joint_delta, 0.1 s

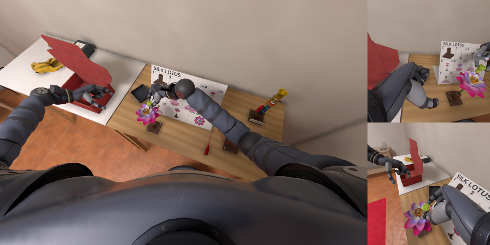R joints 28 6 -50 96 34 -59 40, 454 156 264, -26 53 -80, 90 43 -1, 9, tips 15 30 125, 15 65 126, 7 44 68, -10 41 61, -22 40 55. L joints 11 59 -19 73 120 -58 -27, 487 381 236, -15 -69 -71, -98 22 0, 46, tips 15 -5 124, 15 -88 125, 6 -44 74, -10 -40 66, -21 -39 59. Torso joints 918. Base. Head 0 66. Camera 110 0 806, 41 0 -91, 0 -100 0

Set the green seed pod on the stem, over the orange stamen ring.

R498489495497488499507491t500506499i501494498m500500500r500500500l500500500 L500500500499500500499499t500500500i500500500m500500500l500500500 B500500500 E501500
